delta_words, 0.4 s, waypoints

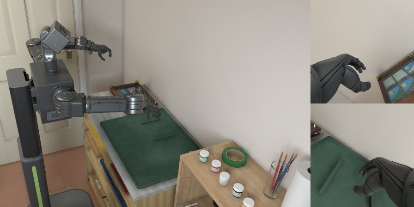R 45 1072 1587, 0 100 0, 97 0 22, 34, tips 13 16 104, 20 62 105, 6 62 105, -8 34 55, -18 33 50. L -272 841 1926, 36 91 22, -78 42 -46, 33, tips 13 -16 104, 20 -62 106, 5 -62 105, -8 -34 56, -18 -33 50. Base. Camera 2000, 3 52 85, 100 -6 0

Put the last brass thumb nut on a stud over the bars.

R right 124 near 126 cw 4 open 1t500499500i500500500m500500500r500500500l500500500 L right 0 tipaway 0 open 1t500500500i500500500m500500500r500500500l500500500
